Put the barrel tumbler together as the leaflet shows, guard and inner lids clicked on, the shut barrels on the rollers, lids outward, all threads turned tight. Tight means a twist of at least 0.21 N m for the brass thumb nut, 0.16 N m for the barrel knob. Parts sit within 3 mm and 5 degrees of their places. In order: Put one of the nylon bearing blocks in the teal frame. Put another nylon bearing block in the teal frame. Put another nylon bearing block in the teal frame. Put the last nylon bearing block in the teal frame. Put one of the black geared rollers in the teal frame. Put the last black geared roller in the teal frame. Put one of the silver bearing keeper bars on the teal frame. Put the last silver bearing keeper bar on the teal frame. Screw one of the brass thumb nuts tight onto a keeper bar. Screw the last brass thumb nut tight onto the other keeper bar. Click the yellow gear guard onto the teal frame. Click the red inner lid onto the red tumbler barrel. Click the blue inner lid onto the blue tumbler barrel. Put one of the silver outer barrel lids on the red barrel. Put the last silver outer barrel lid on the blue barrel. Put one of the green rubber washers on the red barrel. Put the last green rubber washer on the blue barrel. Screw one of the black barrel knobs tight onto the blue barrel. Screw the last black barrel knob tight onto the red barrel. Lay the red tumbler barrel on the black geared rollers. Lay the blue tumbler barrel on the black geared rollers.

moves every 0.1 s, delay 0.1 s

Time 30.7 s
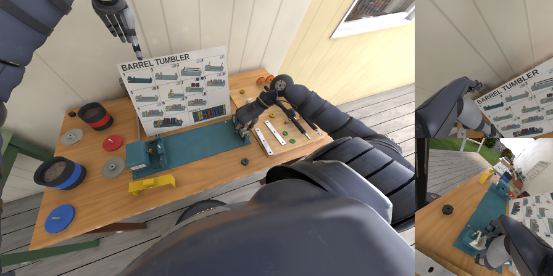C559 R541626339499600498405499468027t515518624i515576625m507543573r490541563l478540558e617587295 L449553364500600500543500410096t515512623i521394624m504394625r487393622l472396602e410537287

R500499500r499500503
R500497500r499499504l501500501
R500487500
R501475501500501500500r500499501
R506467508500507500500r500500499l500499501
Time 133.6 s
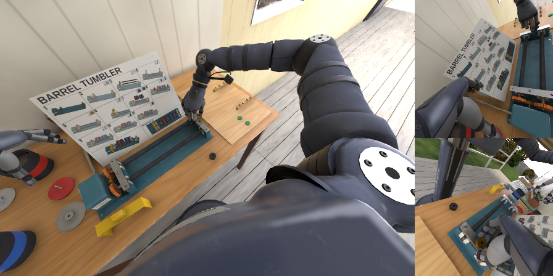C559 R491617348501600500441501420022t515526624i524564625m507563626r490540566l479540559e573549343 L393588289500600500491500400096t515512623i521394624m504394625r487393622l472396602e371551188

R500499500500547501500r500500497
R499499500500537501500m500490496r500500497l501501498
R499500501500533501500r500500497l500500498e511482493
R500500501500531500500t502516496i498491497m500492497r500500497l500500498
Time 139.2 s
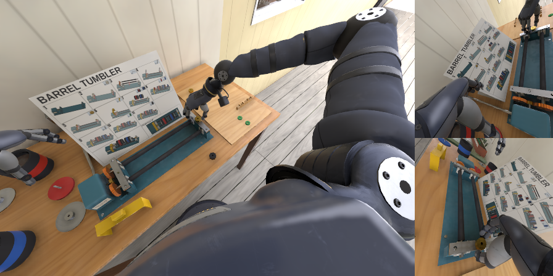C559 R491617348501600500401501484034t515522624i523571626m506572626r490540566l479539559e585539337 L393587289500600500491500400096t515512623i521394624m504394625r487393622l472396602e371551188

R500500500500453500500
R499500499500446500500e460511515
R499500499500444500500
R500500500500444500500e450504512
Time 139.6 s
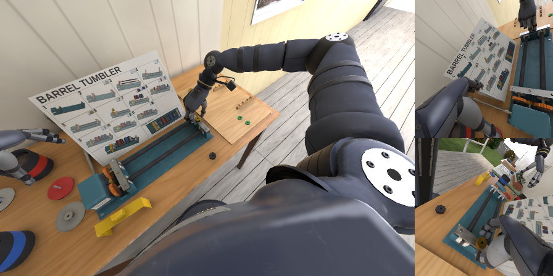C559 R492617348500600500434500425034t515522624i523571626m506572626r490540566l479539559e576548342 L393587289500600500491500400096t515512623i521394624m504394625r487393622l472396602e371551188

R501501500501443499500
R500500500501454499500
R500500500501477499500e478498503
hold
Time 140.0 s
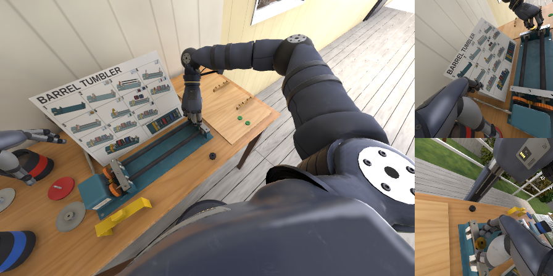C559 R492617348499600499507499400034t515522624i523571626m506572626r490540566l479539559e557551345 L394588289500600500491500400096t515512623i521394624m504394625r487393622l472396602e371551188

hold
R501500501
R500500501500500500500
Rt500502501i500496500m500496500
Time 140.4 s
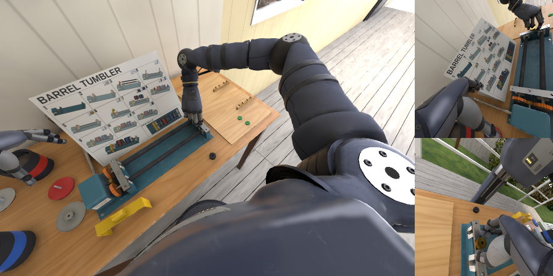C559 R492617348500600500512500401034t515522624i523571626m506572626r490540566l479539559e555550346 L393588289500600500491500400096t515512623i521394624m504394625r487393622l472396602e371551188

Rt500504501i500494500m500495500
Rt500504500m500494500
Rt500506500i500494500m500494500
Rt500506500i500494500m500494500
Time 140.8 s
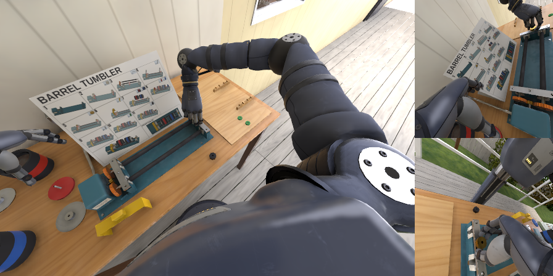C559 R492617348500600500512500401026t515525625i523566626m506567626r490540566l479539559e555550346 L393588289500600500491500400096t515512623i521394624m504394625r487393622l472396602e371551188

Rt500501500i500499500m500494500
R500500500500503500500t501507498i500496498m500497498
R500500500500522500500t501515495i499492497m500494496r500500497l500500498
R500500500500544500500t501517495e536499496 Le500501500
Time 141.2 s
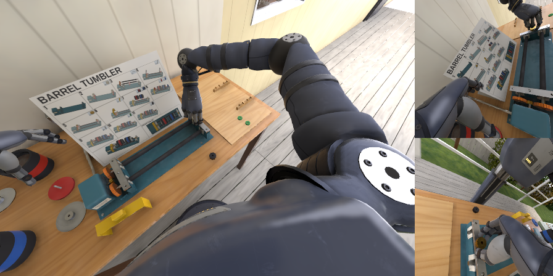C559 R492617348500600500511500401022t515526625i524564626m506563626r490540566l479539559e556550346 L393588289500600500491500400096t515512623i521394624m504394625r487393622l472396602e371551188

R500500500500554500500t502517495i498491497m500494497r500500497l501500497
R500499500500556500500t503518494i498490497m500493497r500500497e547494489
R500499500500556500500t504520494i498489497m500492497l501501498
R500500500500555501500r500500497l500500498e541487485
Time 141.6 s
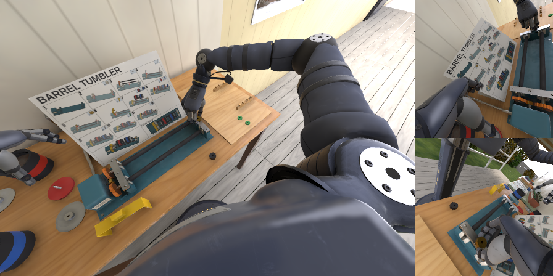C559 R491617348501600500441501419020t513529624i524564625m506563625r490540562l479539556e573549343 L393587288500600500491500400096t515512623i521394624m504394625r487393622l472396602e371551188

R500499499500547501500t505519494l500500498
R500499499500538501500r500501497l500500498
R499500499500533501500
R499499499501531500500t505520494r500501498l500501498
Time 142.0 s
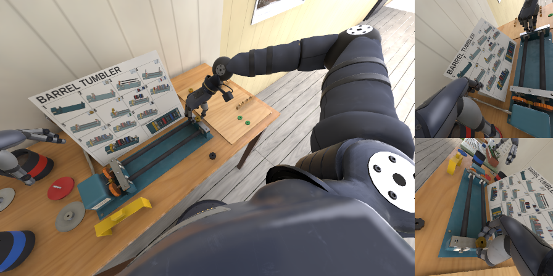C559 R492617349500600500402500478020t514528624i524563626m506562625r490540559l479540554e586543337 L393587289500600500491500400096t515512623i521394624m504394625r487393622l472396602e371551188

R499499499500529500500e502488497
R499500498500527500500e505504498
R499500498500527500500r500501499l500501499e506516499
R499500499500529500500
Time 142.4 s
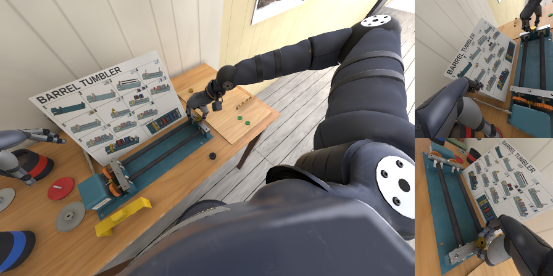C559 R492617348500600499402500522020t514528624i524563625m506562625r490541557l478540552e589539335 L393587289500600500491500400096t515512623i521394624m504394625r487393622l472396602e371551188

R499500499501533499500
R499499499501537499500r500501499
R499500500501542500500
R499500500501549500500e465508516
